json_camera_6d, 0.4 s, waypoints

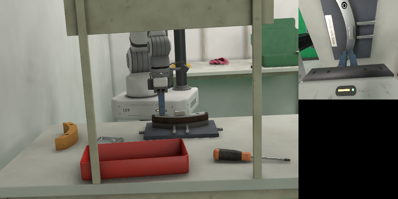R 45 37 1409, 6 98 21, -5 22 -98, 9. Camera 1255, -6 -98 -21
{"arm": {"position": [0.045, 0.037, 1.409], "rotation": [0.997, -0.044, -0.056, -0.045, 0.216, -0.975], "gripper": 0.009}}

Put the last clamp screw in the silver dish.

{"arm": {"position": [0.045, 0.038, 1.408], "rotation": [0.565, -0.205, 0.799, 0.823, 0.074, -0.563], "gripper": 0.000}}
